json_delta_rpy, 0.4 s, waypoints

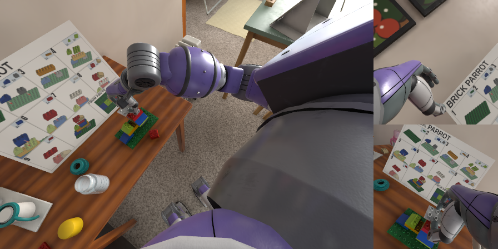R 433 -38 123, -7 14 -99, 93 37 -1, 16, tips 17 25 107, 18 67 108, 6 45 63, -10 42 56. L 559 302 327, 55 12 -82, -83 8 -55, 50, tips 15 -14 124, 24 -79 125, 7 -79 125, -10 -40 66. Base. Head -40 66. Camera 121 -38 537, 31 -26 -91, -64 -77 0

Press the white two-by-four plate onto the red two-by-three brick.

{"right": {"position": {"x": 0.7, "y": -16.4, "z": -20.4}, "rotation": {"roll": -0.9, "pitch": 2.5, "yaw": -8.0}, "grip": 0.01, "thumb": {"thumb_x": -0.2, "thumb_y": 2.3, "thumb_z": -1.3}, "index": {"index_x": 0.3, "index_y": -5.3, "index_z": -1.9}, "ring": {"ring_x": 0.0, "ring_y": 0.0, "ring_z": -0.1}}, "left": {"position": {"x": 0.0, "y": -0.3, "z": -0.1}, "thumb": {"thumb_x": -0.1, "thumb_y": 0.2, "thumb_z": 0.0}, "index": {"index_x": 0.0, "index_y": 0.2, "index_z": 0.0}, "ring": {"ring_x": 0.0, "ring_y": -0.1, "ring_z": -0.8}}, "base": {"forward": -0.1, "left": 0.1, "turn_left": 0.0}}
